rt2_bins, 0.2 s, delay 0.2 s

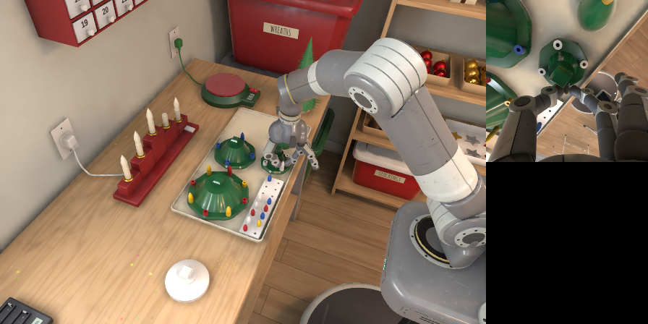R 507 -192 54, 0 0 -100, -84 -54 0, 8, tips 0 -17 176, 30 95 177, 0 14 178, -30 100 174. Camera 322 626 896, 26 -65 -72, -92 -40 3

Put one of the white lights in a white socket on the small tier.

0 129 131 139 128 128 130 228 128 127 128 128 128 128 128 128 128 128 128 128
